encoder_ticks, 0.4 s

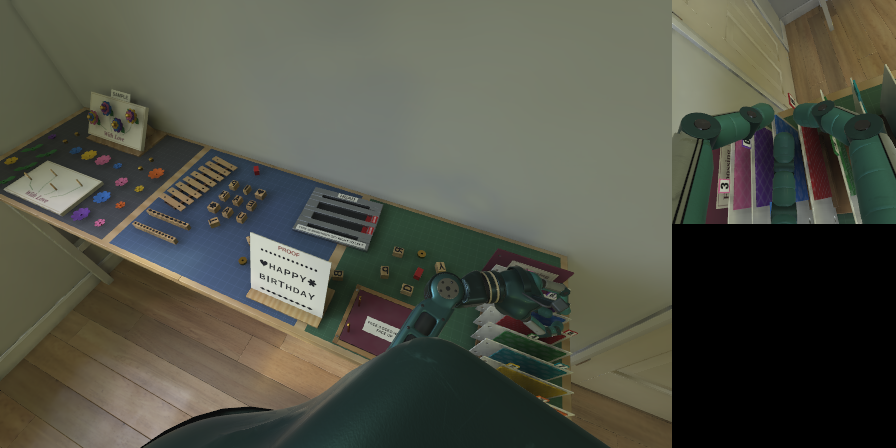R joints 90 16 89 95 47 53, -115 -517 204, -78 -38 -50, 21 59 -78, 20, tips 0 -18 153, 16 9 152, -16 9 153. Torso joints 762. Base. Head -52 52. Camera 77 -59 801, 39 -49 -78, -78 -62 0
3072,2229,3065,3129,2588,2646,20,0,-18,153,16,9,152,-16,9,153,762,0,0,2048,1462,2636

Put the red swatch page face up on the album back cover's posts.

3073,2230,3065,3130,2587,2646,20,0,-18,153,16,9,152,-16,10,153,762,108,-4,1999,1462,2636
